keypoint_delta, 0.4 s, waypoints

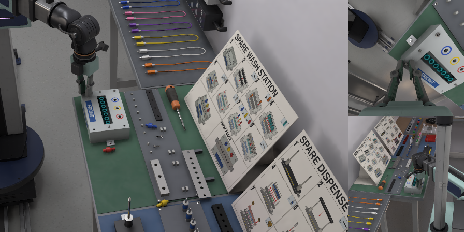R -189 1076 1310, 0 100 0, 86 0 -50, 14. Base. Camera 1137, 6 66 75, 100 -9 0

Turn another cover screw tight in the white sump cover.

R500500500497500472503500528 B500500500
